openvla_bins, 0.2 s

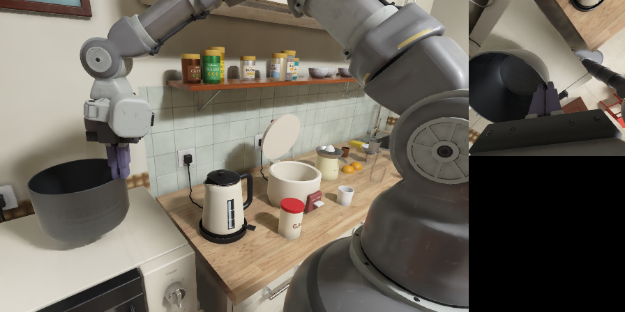R -242 33 523, -7 93 36, 100 4 8, 6. Camera 1505, 2 -93 -37

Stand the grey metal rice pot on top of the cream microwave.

110 136 119 129 121 125 0
